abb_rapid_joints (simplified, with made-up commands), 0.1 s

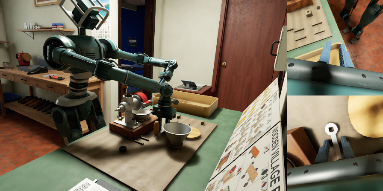R joints 80 8 -104 39 -84 72 -45, 609 -123 25, 0 0 -100, 97 -24 0, 30. L joints 64 60 -66 78 -59 95 -119, 439 299 147, -29 -63 -72, -74 63 -24, 22. Torso joints 466. Base. Camera 852 -991 450, -37 89 -27, 92 39 3
T_ROB_R: MoveAbsJ [79.9,8.2,-104.4,39.1,-84.0,72.2,-44.7], v10, fine, tool0;
T_ROB_R: g_MoveTo 30.1;
T_ROB_L: MoveAbsJ [63.6,60.2,-66.2,77.7,-59.2,95.3,-119.3], v10, fine, tool0;
T_ROB_L: g_MoveTo 21.5;
Set_torso [466.5];
Set_base [0.0,0.0,0.0];

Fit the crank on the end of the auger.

T_ROB_R: MoveAbsJ [79.9,8.1,-104.4,38.9,-84.0,72.3,-44.9], v10, fine, tool0;
T_ROB_R: g_MoveTo 0.2;
